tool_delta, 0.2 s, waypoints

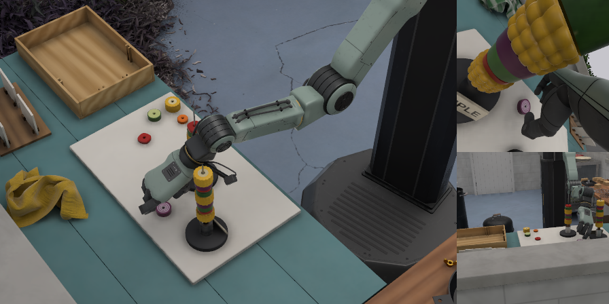R -182 1471 1165, -20 94 29, -81 0 -58, 31, tips 21 21 132, 22 91 133, 8 53 89, -13 48 80. Camera 2275, -1 74 67, 100 1 0

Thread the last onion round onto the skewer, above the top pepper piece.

R500500524500501500496t501503497i501496497m500500500r500501498
